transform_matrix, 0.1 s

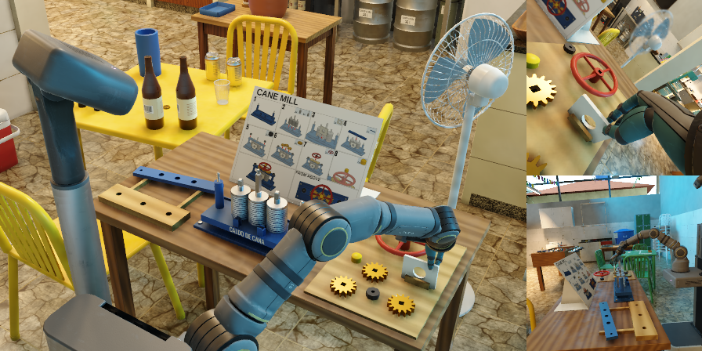R 612 -199 71, 0 0 -100, 99 14 0, 0, tips 13 32 104, 18 44 105, 1 43 104. Base. Camera -520 -462 985, 72 46 -52, 54 -84 0
matrix: -0.137 0.991 0.001 0.612 0.991 0.137 0.005 -0.199 0.004 0.002 -1.000 0.071; gripper: 0.000; thumb: 0.013 0.032 0.104; index: 0.018 0.044 0.105; middle: 0.001 0.043 0.104
base: 0.000 0.000 0.000

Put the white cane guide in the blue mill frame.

matrix: -0.138 0.990 0.000 0.612 0.990 0.138 0.004 -0.199 0.004 0.000 -1.000 0.090; thumb: 0.017 0.062 0.086; index: 0.015 0.020 0.091; middle: 0.004 0.034 0.099
